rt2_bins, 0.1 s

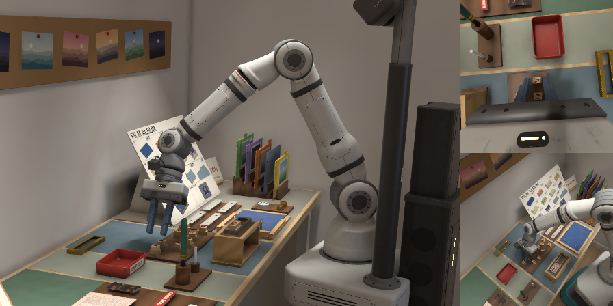R 439 361 69, -10 45 -89, 98 22 0, 27. Camera -505 1648 581, 49 -85 -19, -86 -51 4

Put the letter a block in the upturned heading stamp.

0 128 128 123 128 128 128 193
